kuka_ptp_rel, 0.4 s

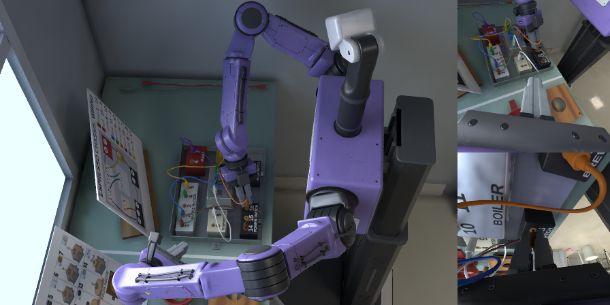R joints 116 17 48 122 -45 -31 -43, 302 35 69, -24 42 -88, -87 -50 0, 10. L joints 148 43 1 93 38 -105 84, 427 291 238, -35 -74 -57, -91 42 0, 0. Torso joints 701. Base. Camera 164 906 1624, 11 -55 -83, -99 -15 -3

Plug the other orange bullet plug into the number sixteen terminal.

R: PTP_REL {A1 -0.78, A2 -0.57, A3 -0.56, A4 -0.57, A5 -0.57, A6 0.77, A7 -0.37}
R: GRIP(0.2)
L: PTP_REL {A1 -0.17, A2 -0.03, A3 0.09, A4 -0.17, A5 0.08, A6 -0.10, A7 0.04}
L: GRIP(0.5)
